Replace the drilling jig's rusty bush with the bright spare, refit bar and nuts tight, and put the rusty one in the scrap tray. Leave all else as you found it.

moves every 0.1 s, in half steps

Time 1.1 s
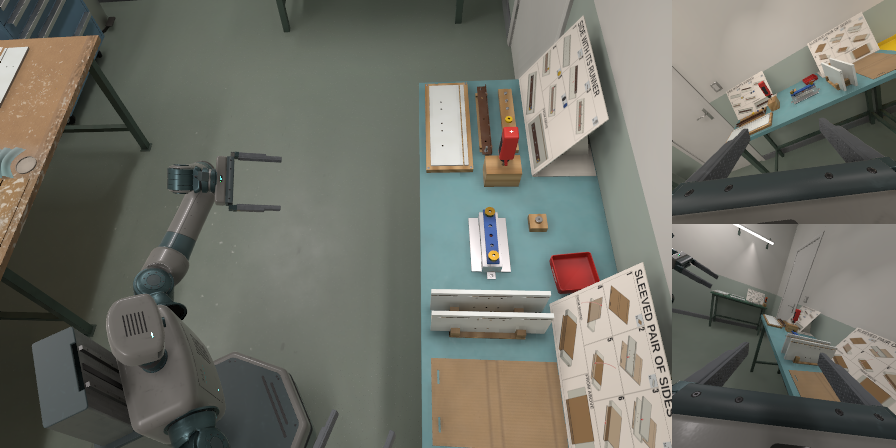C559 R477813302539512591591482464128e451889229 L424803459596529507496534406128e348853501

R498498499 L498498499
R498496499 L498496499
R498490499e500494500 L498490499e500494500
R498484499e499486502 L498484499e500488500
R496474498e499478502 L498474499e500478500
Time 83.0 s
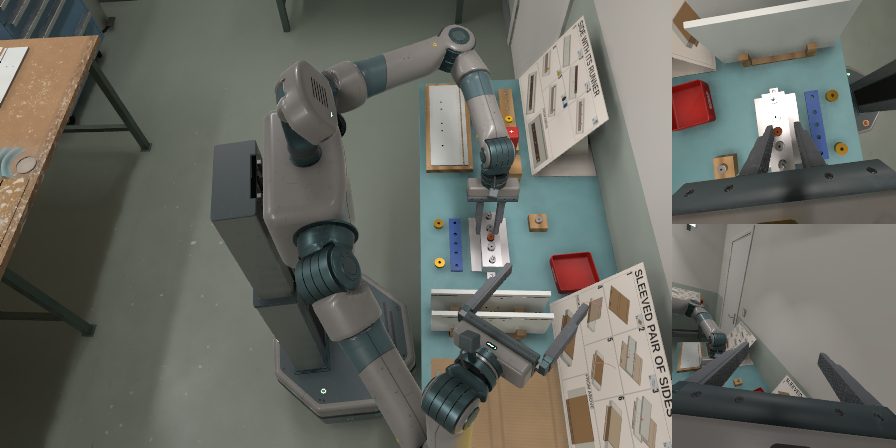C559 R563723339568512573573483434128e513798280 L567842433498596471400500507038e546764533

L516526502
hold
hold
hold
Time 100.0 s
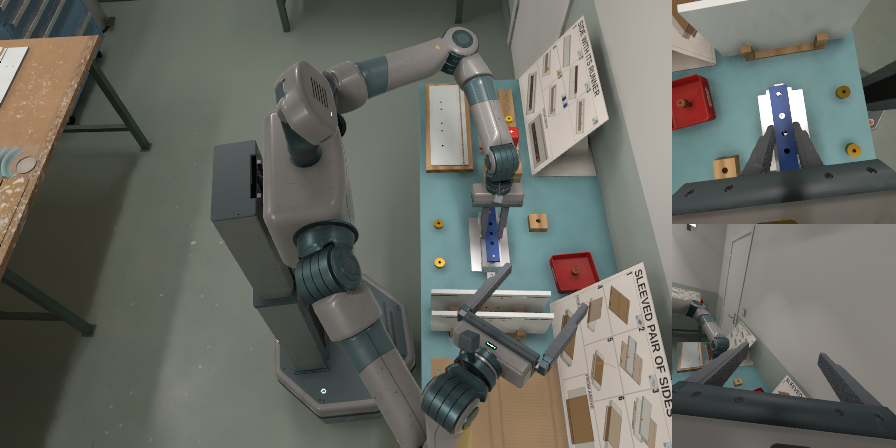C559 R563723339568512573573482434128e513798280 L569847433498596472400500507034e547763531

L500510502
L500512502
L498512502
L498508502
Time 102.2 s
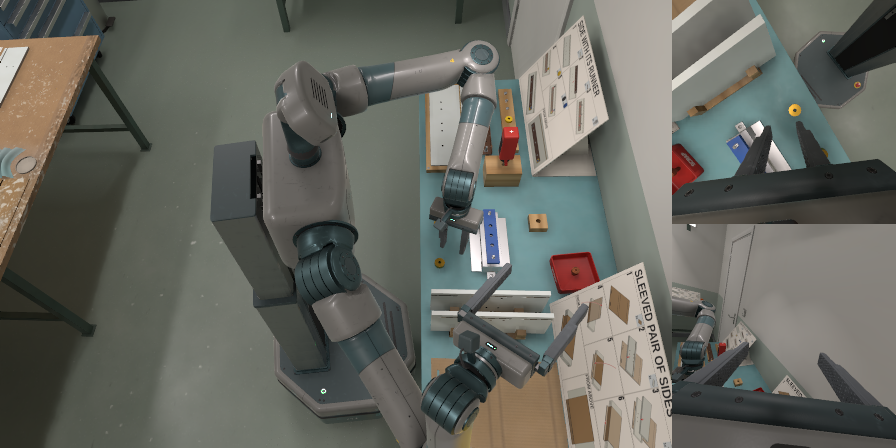C559 R563723338568512573573483434128e513798280 L538844421500600492412504548045e557757510

L432570483519536497500
L465566493514536498500
L486546500508530499500
L495524503
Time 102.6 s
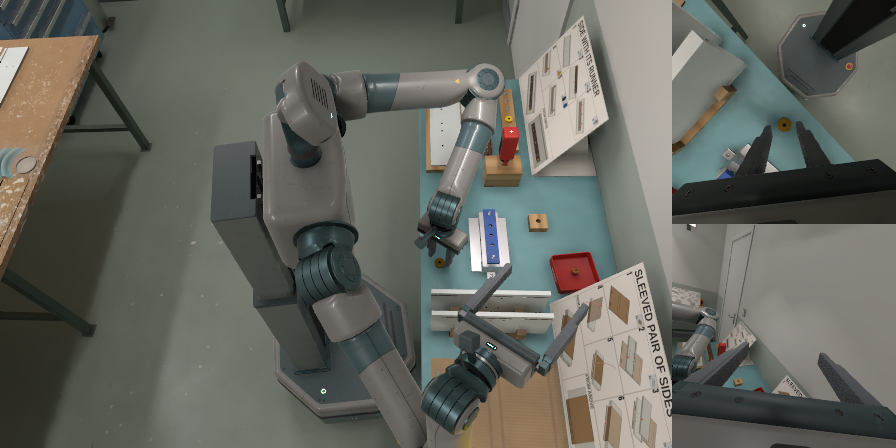C559 R563723339568512573573482434128e513798280 L532854420500600500424500565045e559764497

L498508502
L498500502500502500500
hold
hold
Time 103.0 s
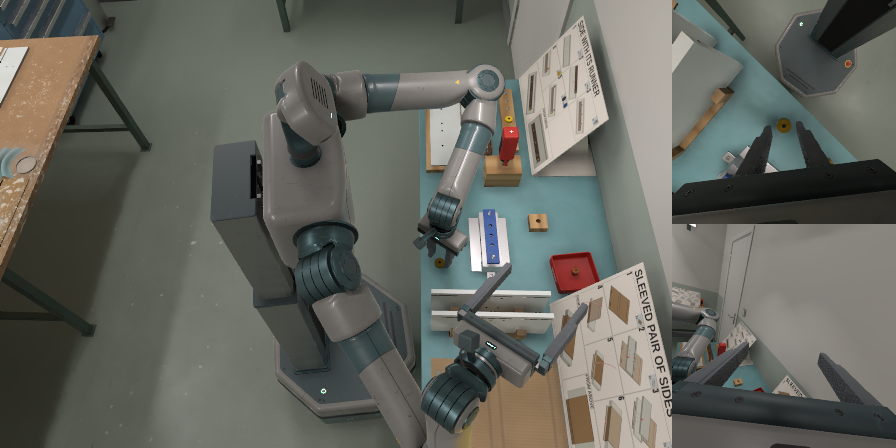C559 R563723339568512573573482434128e513798280 L532855420500600500425500566045e559764496

L500522502500482500500
L500542502500468500500e492540503
L498548502500468500500e492542503
L498534502
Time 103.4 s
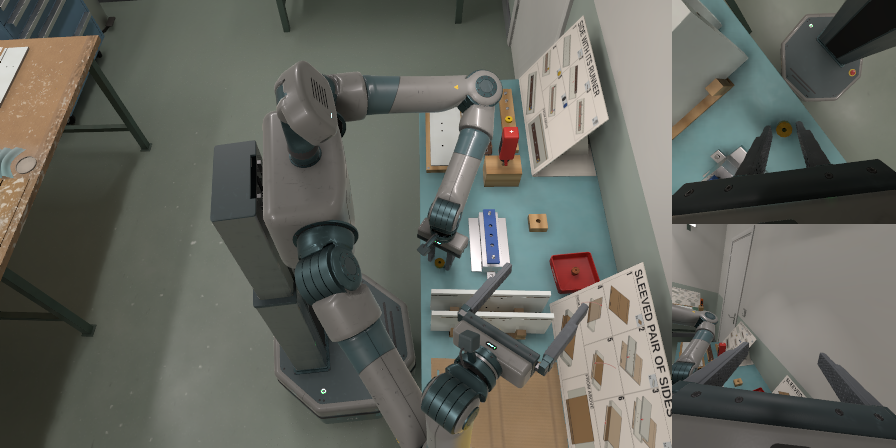C559 R563723339568512573573482434128e513798280 L532861420500600500416500554045e558769497

L498518502
L498508502498500500460
L498502502498500500460
L498500502500500500460
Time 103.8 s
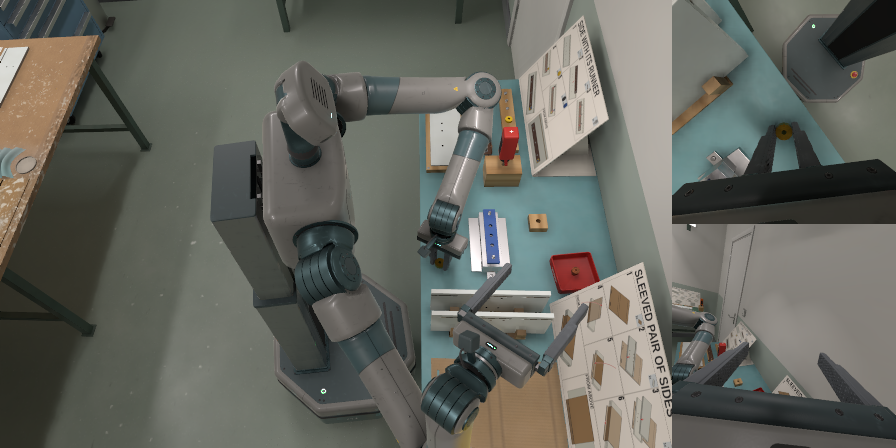C559 R563723339568512573573482434128e513798280 L532863420500600500415500553029e558771497

L498500502500500500490
L498500502500500500490
L498500502500500500490
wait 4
L498474502500458500500
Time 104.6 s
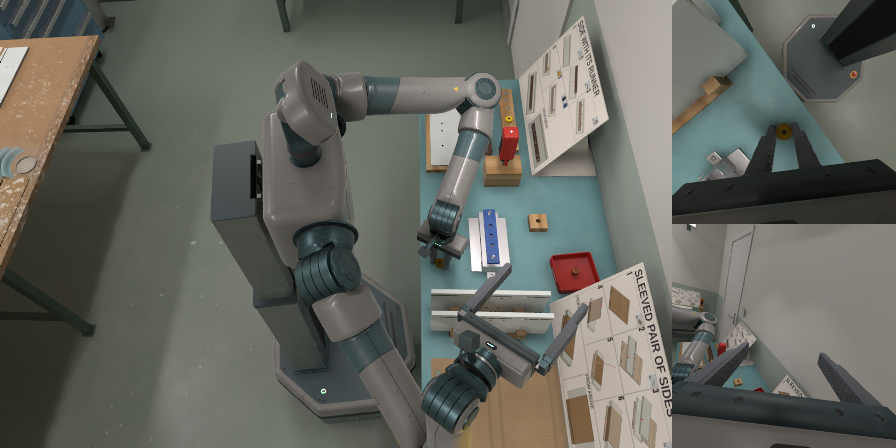C559 R563723339568512573573482434128e513798280 L532863420500600500415500553029e558771497

L498448502500414500500
L498422500500382500500e498498518
L502414500500374498500e500492514
L512414500500372498500e501488510
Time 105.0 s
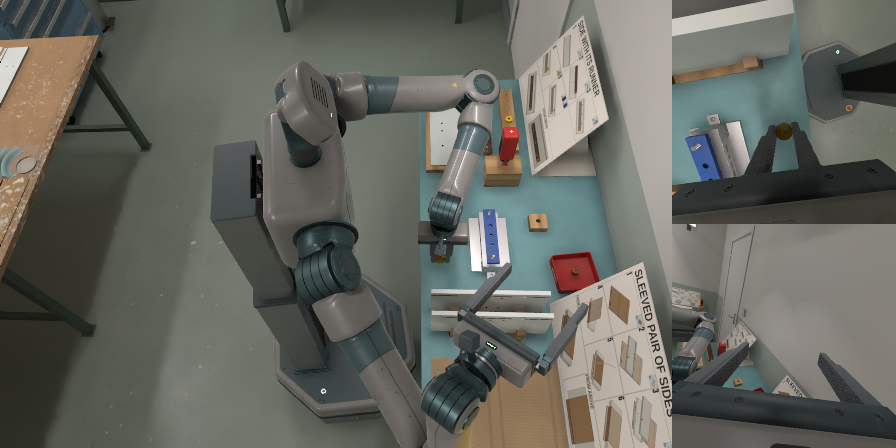C559 R563723339568512573573482434128e513798280 L532852420500600500400500499029e557771500

L526420500500370500500e500486514
L545434498500370500500
L561450496500370500500
L574468494500372500500
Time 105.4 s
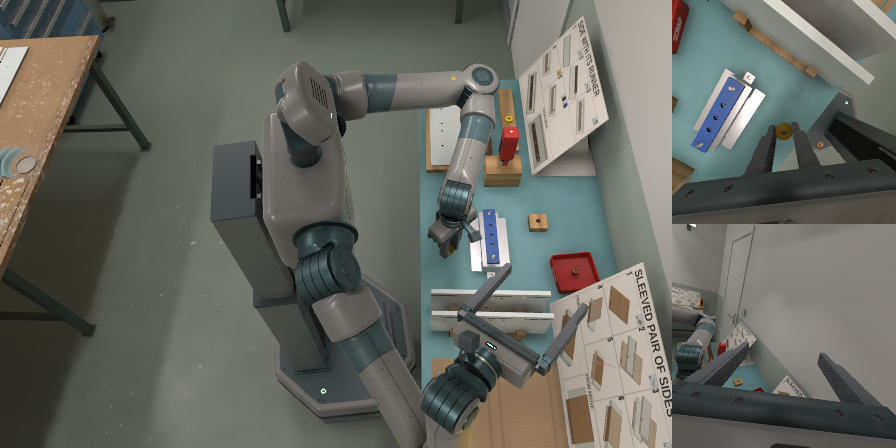C559 R563723339568512573573482434128e513798280 L539841419500600500429500430029e557769502

L580482493500372500500
L584492493500372498500
L584498493500370498500
L582500493500370498500e497516494
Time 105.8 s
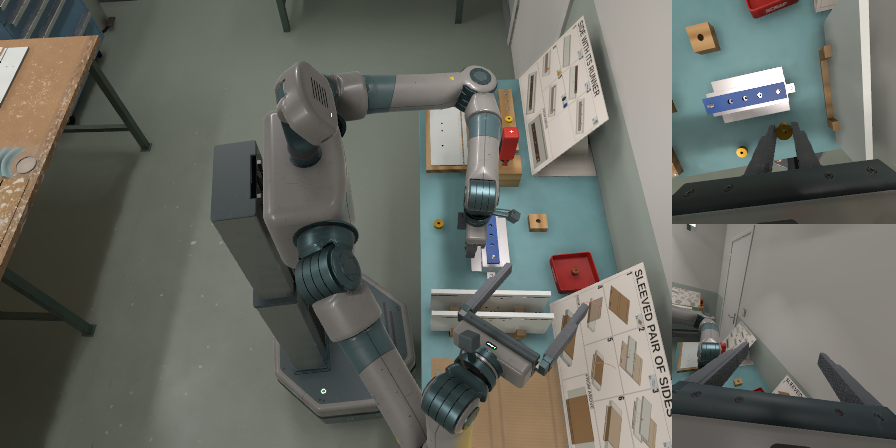C559 R563723339568512573573482434128e513798280 L553839418499600500497500400029e556772503

L575504494500372498500e497518490
L567508495500372498500e498520488
L553514495500372498500
L535522499500372498500
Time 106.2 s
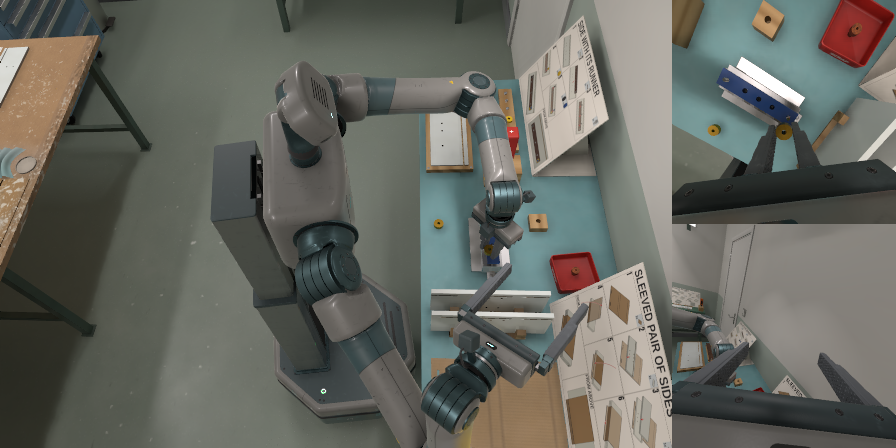C559 R563723339568512573573482434128e513798280 L565840417499600500568500426029e556776501

L516526500500378498500
L504522501500414498500
L500510502500454498500
hold
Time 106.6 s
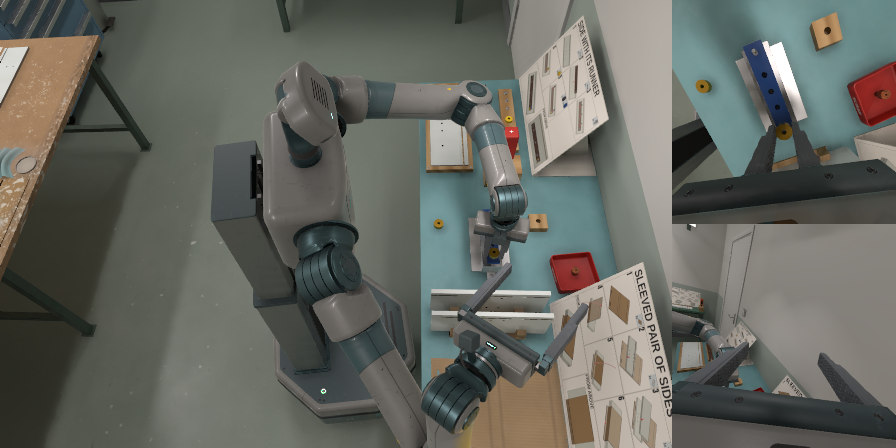C559 R563723339568512573573482434128e513798280 L568844416500600500596500474029e554782500

hold
hold
L498506502498488500500
L498512500498478502500
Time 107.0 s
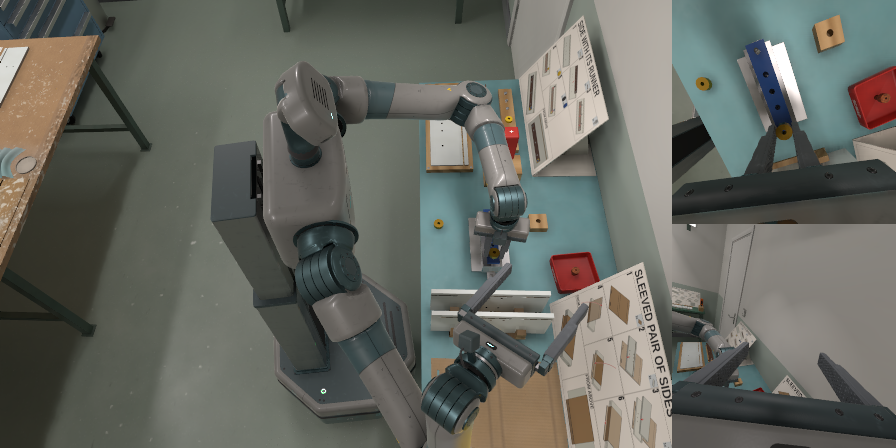C559 R563723339568512573573482434128e513798280 L568844416501600500597499476029e554782500

L498518502498478502500
L498514502500496500500
L498510502500542500500
L498504502500590500500
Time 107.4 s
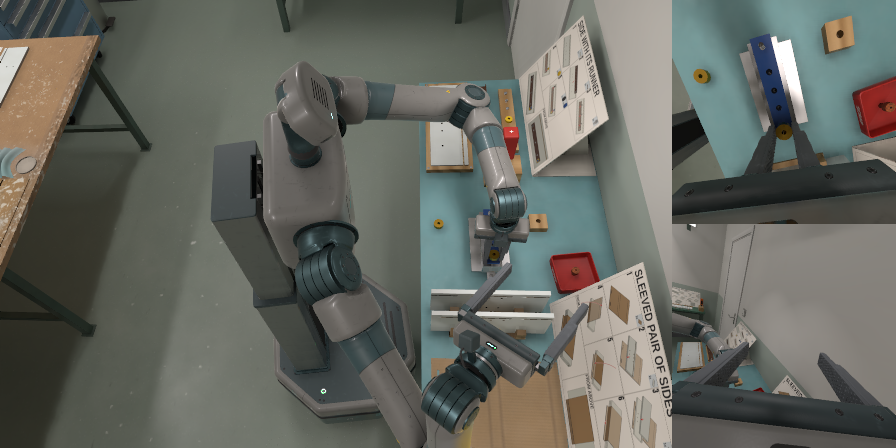C559 R563723339568512573573482434128e513798280 L568847416500600499599500483029e553784500

L498500502500626500500
L498500502500638500500
L498500502500642500500e512462500
L498500502500640500500
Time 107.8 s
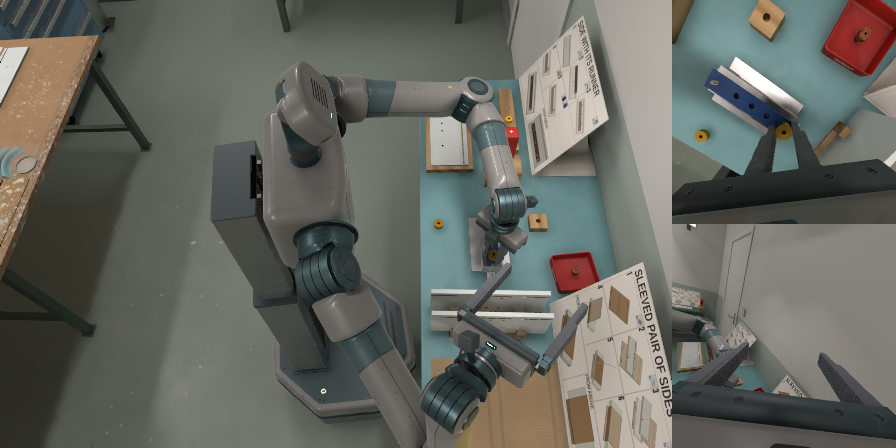C559 R563723339568512573573482434128e513798280 L568847416500600500556500417029e555778501

L498500502500642500500
L498500502500642498500
L498500502498642500500
L498500502498642500500e508468497
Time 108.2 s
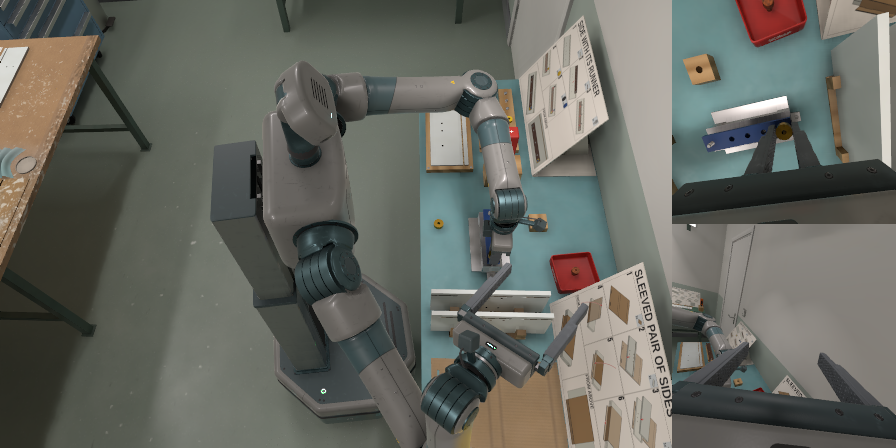C559 R563723339568512573573482434128e513798280 L568847416500600500476500403029e557773501

L498500502500640500500
L498500502498640500500
L498500502498640500500
L498500502498642500500
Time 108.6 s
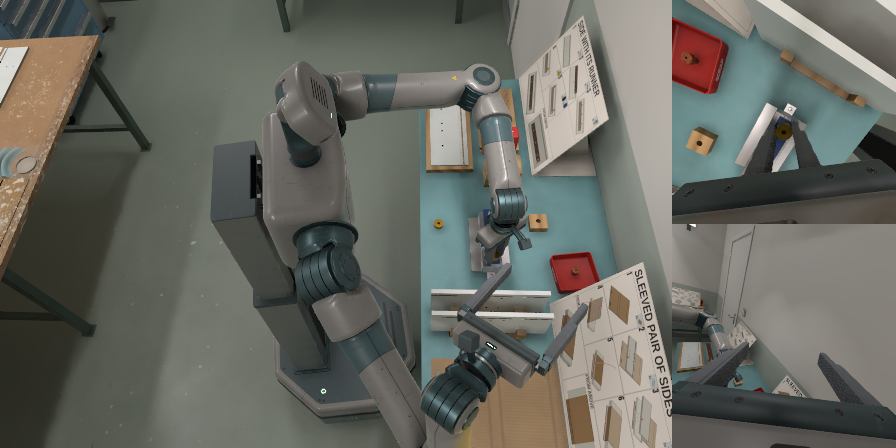C559 R563723339568512573573482434128e513798280 L568847416500600500412500453029e558767500

L498500502500642500500
L498500502500642500500e507470493
L498500502500642500500
L498500502498642500500
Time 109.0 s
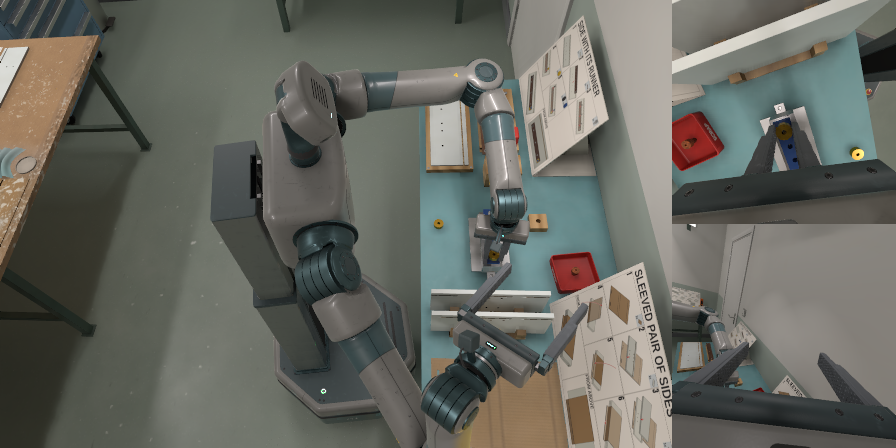C559 R563723339568512573573482434128e513798280 L568847416500600500406500534029e559762499

L498500502498642500500
L498500502498642500500
L498500502500642498500
L498500502500640498500
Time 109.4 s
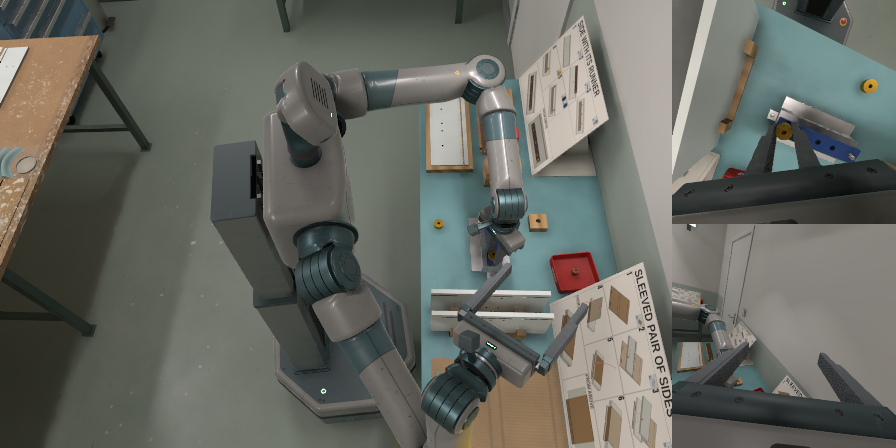C559 R563723339568512573573482434128e513798280 L568847416499600500463500593029e560759499

L498500502498640498500
L498500502498640500500
L498500502498642500500e503480492
L498500502500642500500
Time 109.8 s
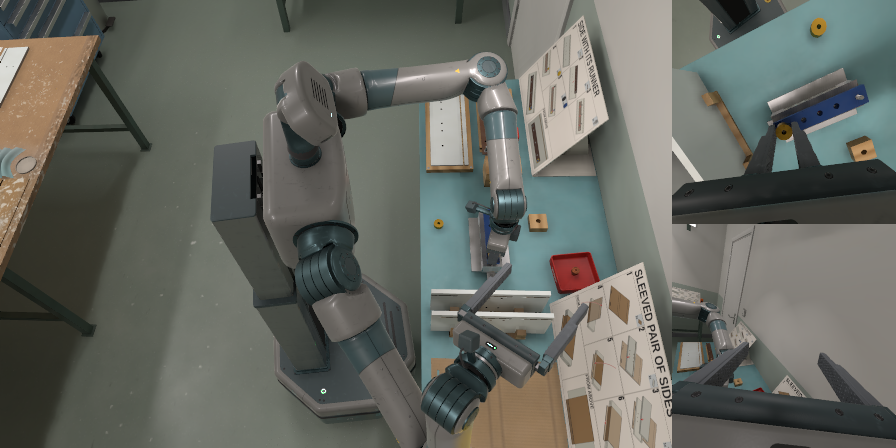C559 R563723339568512573573482434128e513798280 L568847416500600500534500594029e560756498

L498500502498642500500
L498500502498634500500
L498500502498596500500
hold
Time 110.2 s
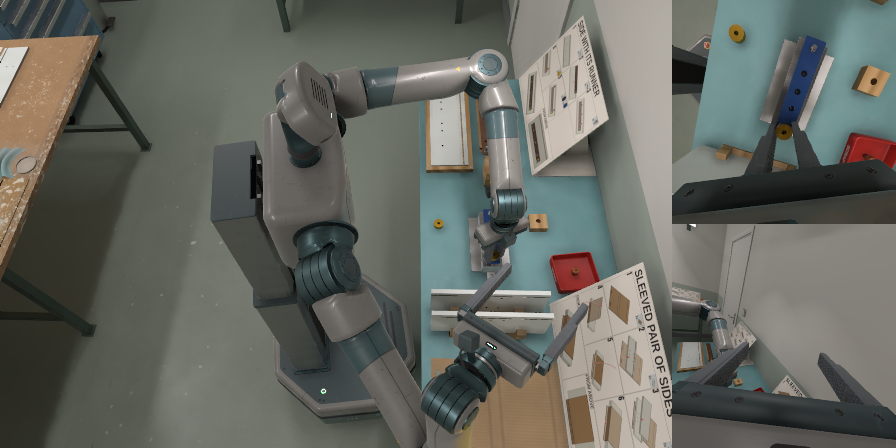C559 R563723339568512573573482434128e513798280 L568847416500600500594500534029e561753497

L498500502500516500500
hold
hold
L498500502500452500512
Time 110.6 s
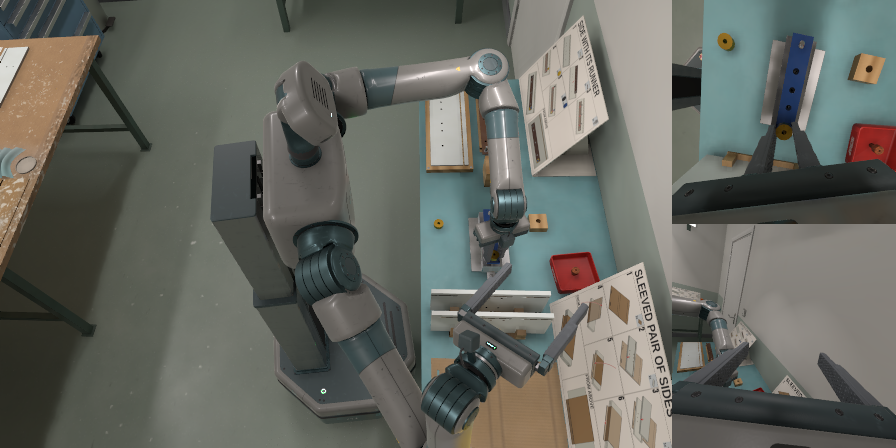C559 R563723339568512573573482434128e513798280 L568847416500600500596500527029e561753497

L498498502500406500500
L498498502500368500500
L498496502500360500500e498516502
L498498500500358500500
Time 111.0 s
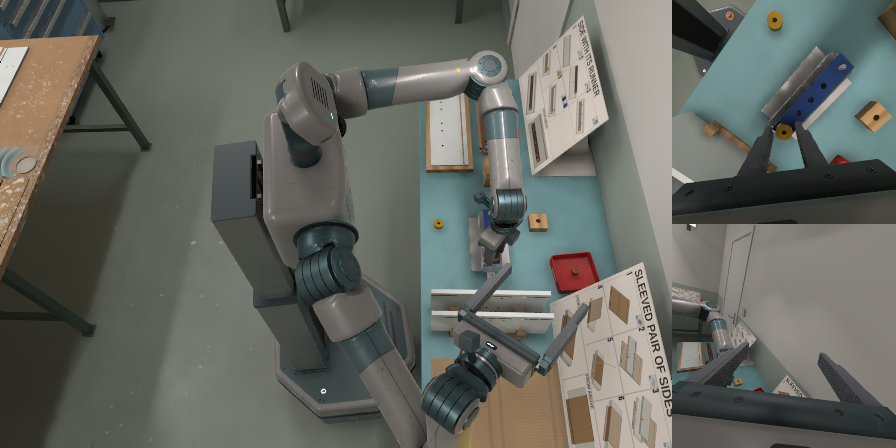C559 R563723339568512573573482434128e513798280 L568847416500600500562500579041e560755498

L498498500500360500500
L498500502500360500500
L498498502500360500500e497520504
L498498502500358500500
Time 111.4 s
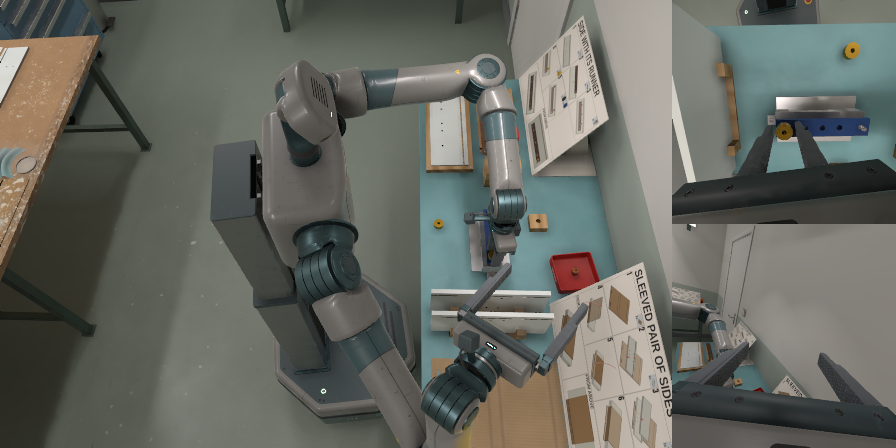C559 R563723339568512573573482434128e513798280 L568847416500600500483500599041e560758498

L500498502500358500500
L498498502500358500500
L498498502500358500500e498518502
L498500502500358500500
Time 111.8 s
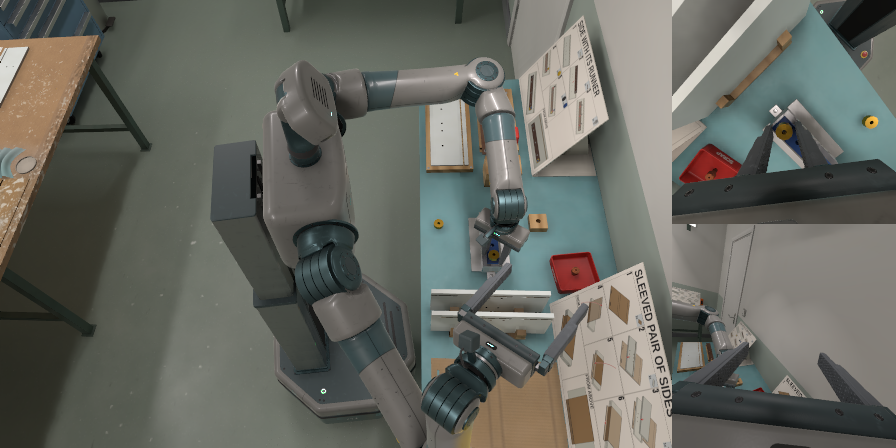C559 R563723339568512573573482434128e513798280 L568847416500600500415500553041e559762499

L498498502500360500500
L498498502500360500500
L498498502500360500500
L498500502500358500500
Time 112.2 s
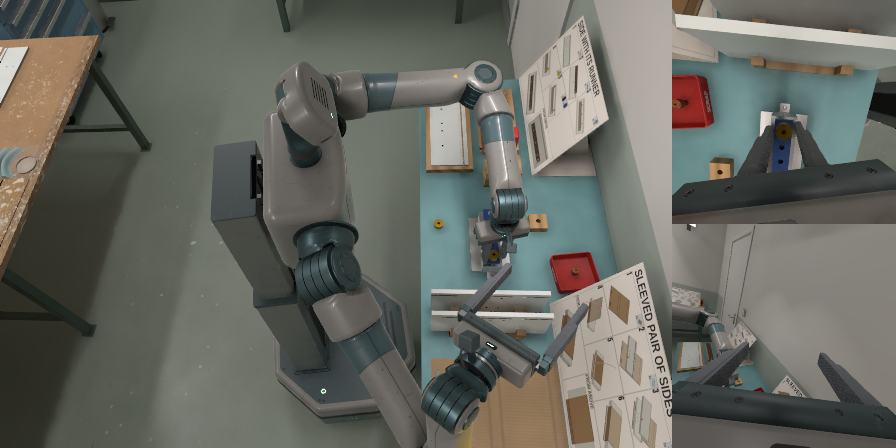C559 R563723339568512573573482434128e513798280 L568847416499600500404499473041e559766500

L498498502500358500500
L498500502500358500500
L498498502500360500500
L498498502500360500500
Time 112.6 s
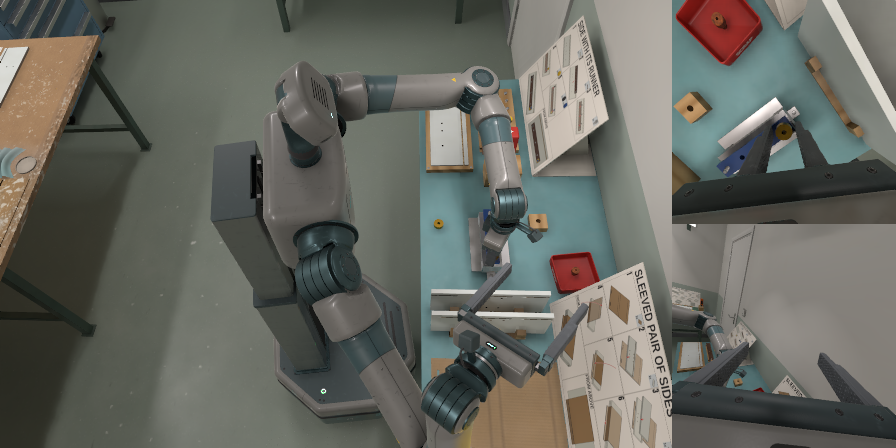C559 R563723339568512573573482434128e513798280 L568847416499600499456499410041e557771501

L498498502502360500500e494524497
L498498502502358500500
L498498502502358500500
L498498502500358500500
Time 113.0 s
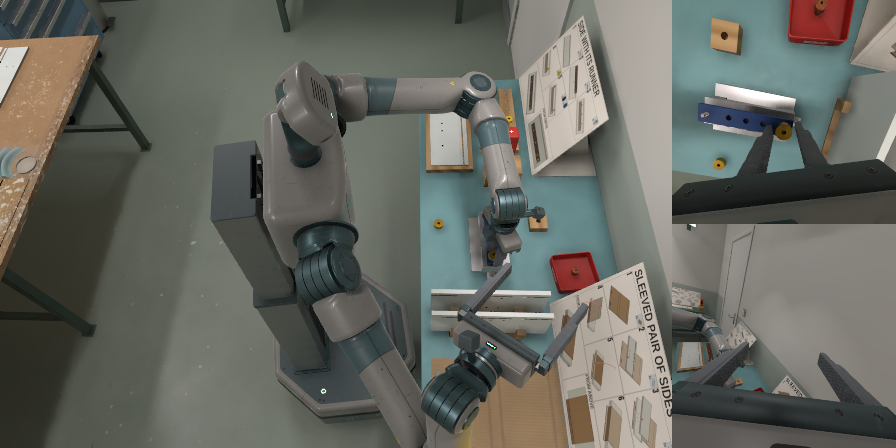C559 R563723339568512573573482434128e513798280 L568847416499600499537500407041e556776501

L498500502500360500500
L498500502500360500500
L498500502500374500460
L498498502502450500500
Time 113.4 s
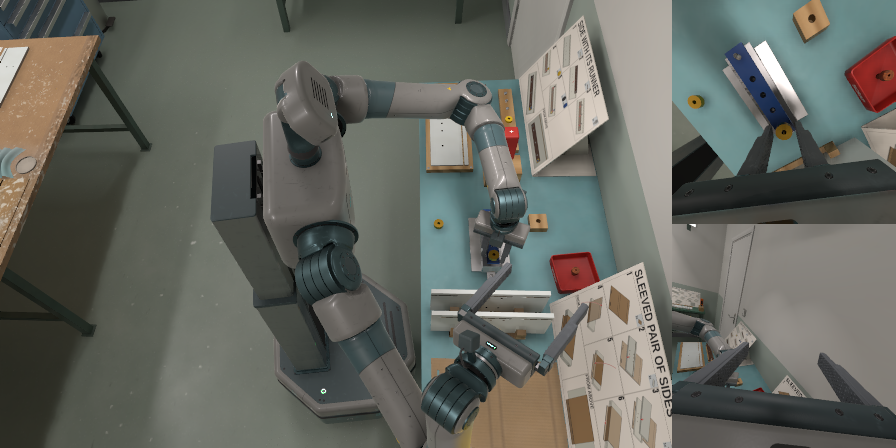C559 R563723339568512573573482434128e513798280 L568847416500600499593500464029e554782501

L498498502500540498500
L498498502500610498500
L498498502500636498500
L498498502500642500500
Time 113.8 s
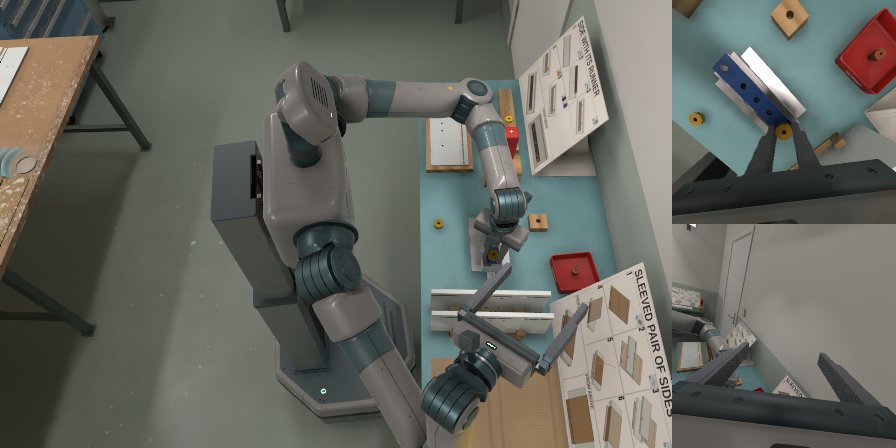C559 R563723339568512573573482434128e513798280 L568847416500600499572500431028e555780501

L498498502500642500500e512460498
L498498502500642500500
L498498502498642498500
L498498502498640498500
